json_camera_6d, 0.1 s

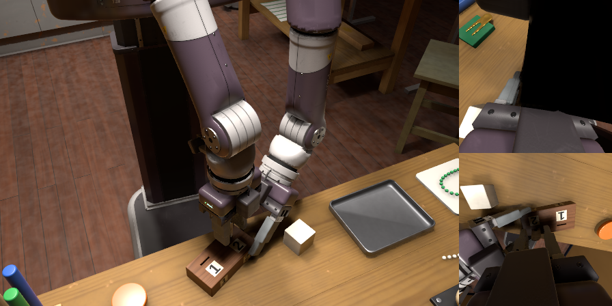R 2 129 692, 0 72 69, -67 52 -54, 34. L 21 152 728, -48 87 11, -74 -47 48, 60. Camera 637, 0 -72 -69
{"right": {"position": [0.002, 0.129, 0.692], "rotation": [0.745, 0.461, -0.482, -0.667, 0.516, -0.537], "gripper": 0.034}, "left": {"position": [0.021, 0.152, 0.728], "rotation": [-0.471, -0.147, -0.870, -0.742, -0.467, 0.481], "gripper": 0.060}}

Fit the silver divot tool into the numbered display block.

{"right": {"position": [0.002, 0.126, 0.690], "rotation": [0.745, 0.461, -0.482, -0.667, 0.516, -0.537], "gripper": 0.034}, "left": {"position": [0.021, 0.152, 0.728], "rotation": [-0.471, -0.148, -0.870, -0.742, -0.466, 0.481], "gripper": 0.086}}
